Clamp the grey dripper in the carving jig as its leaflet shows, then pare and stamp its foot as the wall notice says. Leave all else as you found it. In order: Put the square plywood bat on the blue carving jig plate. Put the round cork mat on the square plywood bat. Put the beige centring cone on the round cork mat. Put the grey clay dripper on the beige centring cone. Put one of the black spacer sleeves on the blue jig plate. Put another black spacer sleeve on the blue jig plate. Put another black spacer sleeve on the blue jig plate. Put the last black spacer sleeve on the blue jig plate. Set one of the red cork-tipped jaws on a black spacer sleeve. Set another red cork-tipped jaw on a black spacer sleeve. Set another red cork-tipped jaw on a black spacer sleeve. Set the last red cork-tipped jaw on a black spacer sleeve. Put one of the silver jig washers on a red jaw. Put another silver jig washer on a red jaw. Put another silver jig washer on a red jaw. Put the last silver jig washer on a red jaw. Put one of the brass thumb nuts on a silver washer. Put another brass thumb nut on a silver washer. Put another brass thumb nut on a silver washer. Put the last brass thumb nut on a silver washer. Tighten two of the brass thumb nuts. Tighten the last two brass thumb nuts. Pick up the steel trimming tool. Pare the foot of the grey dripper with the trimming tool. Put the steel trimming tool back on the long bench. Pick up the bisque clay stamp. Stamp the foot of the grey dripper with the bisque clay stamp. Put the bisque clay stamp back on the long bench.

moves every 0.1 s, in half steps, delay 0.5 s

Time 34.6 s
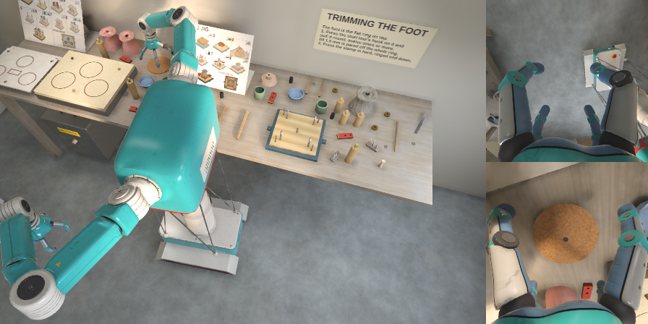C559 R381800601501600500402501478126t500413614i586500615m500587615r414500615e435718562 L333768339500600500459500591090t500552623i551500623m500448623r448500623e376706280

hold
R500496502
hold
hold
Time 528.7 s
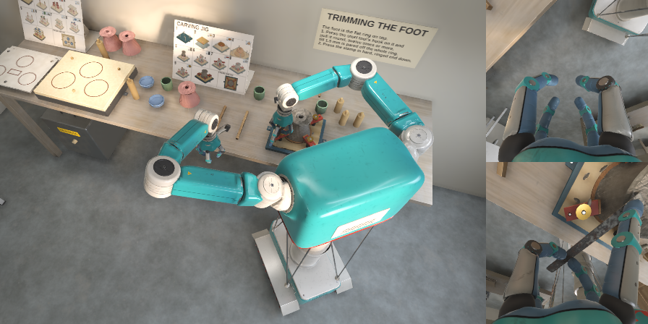C559 R540774454498600496585500448008t500490611i592500612m500511611r412500615e611711473 L468768421500600500599500487039t500527623i527500623m500474623r474500623e443696356

R595496535
R607502538
R584506527e582496521
R547508508e547498509 Le500498500
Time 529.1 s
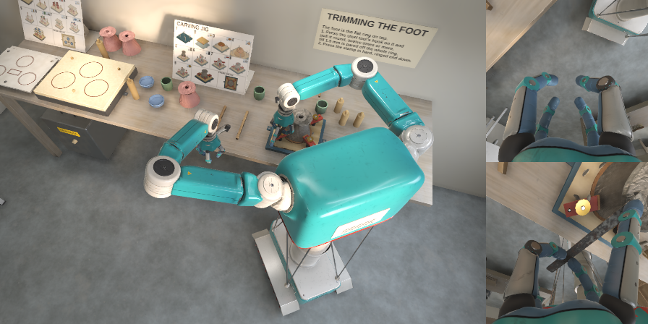C559 R540773453497600496585500447008t500490611i592500612m500511611r412500615e611711473 L468768421500600500599500487039t500527623i527500623m500474623r474500623e443696356

R518510491
R504510480500504500500
R497512475498512500500
R475506481500532500500
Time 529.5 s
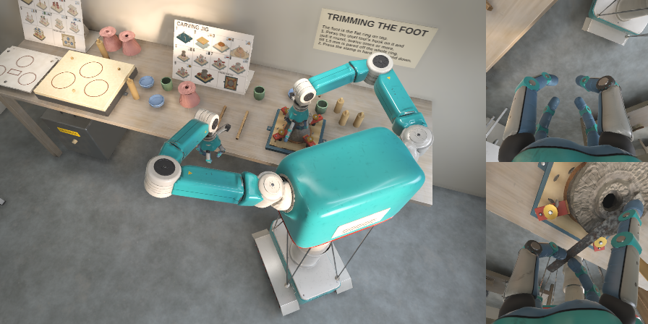C559 R559773460497600496585500447008t500490611i592500612m500511611r412500615e630710480 L468768421500600500599500487039t500527623i527500623m500474623r474500623e443696356

R453504489498552500500
R441502498498562502500
R436500512498570502500e452502486
R434500536497586504500e452502484
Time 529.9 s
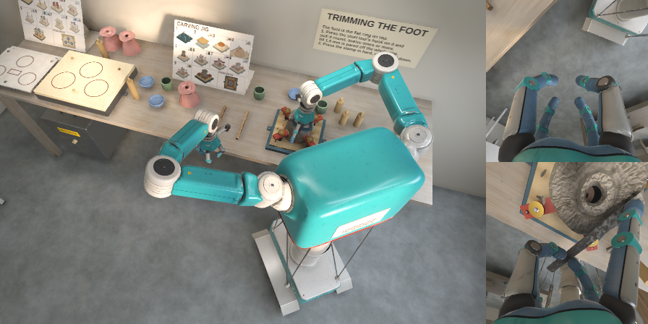C559 R561775458497600496584500445008t500490611i593500612m500511612r412500615e632711481 L468768421500600500599500487039t500527623i527500623m500474623r474500623e443696356

R435502560499602504500e456500483
R447502581499608504500
R459498590499610506500
R481500596501610504500
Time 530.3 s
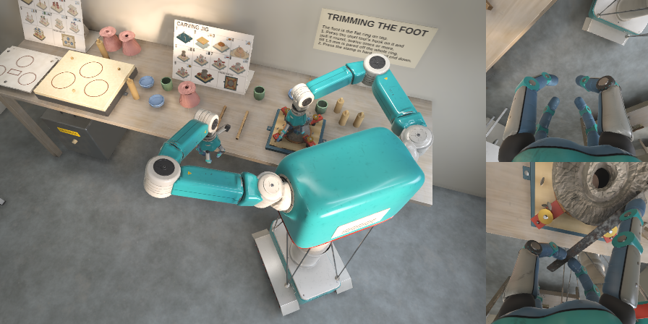C559 R550776458497600498552500415008t500490611i593500611m500511612r412500615e621711478 L468768421500600500599500487039t500527623i527500623m500474623r474500623e443695356

R501500598501612504500e500504500
R521500596501612504500e513496505
R539500591503612505500
R560500579504610503500
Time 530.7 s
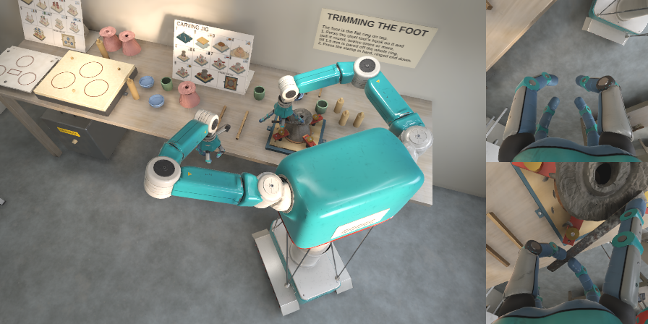C559 R540776471497600501489500401008t500490611i593500611m500511612r412500615e614711475 L468768421500600500599500487039t500527623i527500623m500474623r474500623e443697356

R574500570504610503500
R587502552504612503500e569484522
R595502533504612501500e578474518
R599500514504612501500e583470515
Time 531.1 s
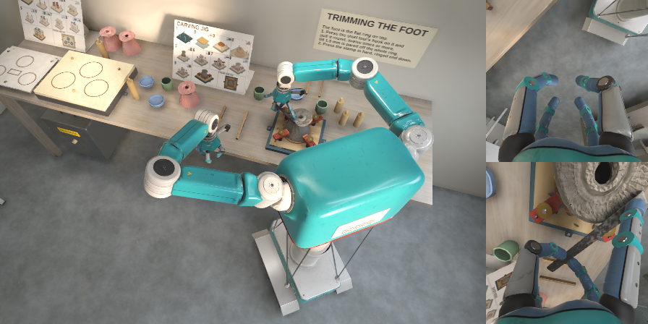C559 R542776491498600503420500440008t500490611i594500611m500511612r412500615e613712474 L468768421500600500599500487039t500527623i527500623m500474623r474500623e443696356

R601502494502612498500e588474510
R597502473502612498500e589468502
R591502455502612498500e582466496
R580500437503612496500e573464490
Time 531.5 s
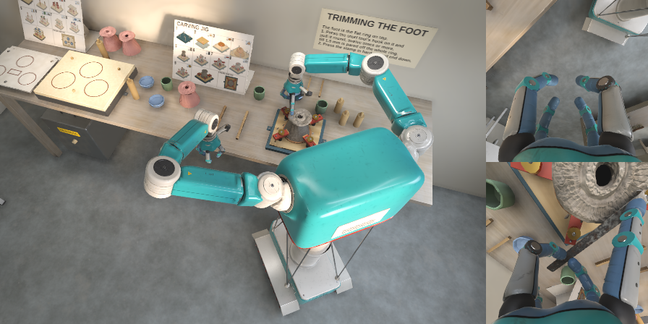C559 R558776503501600503401500516008t500490611i594500611m500511612r412500615e623710478 L468768421500600500599500487039t500527623i527500623m500474623r474500623e443696356

R568500424501612496500e556464487
R549500410501612496500e538464485
R532500402499610496500e519470487
R512500402499608496500e498470489
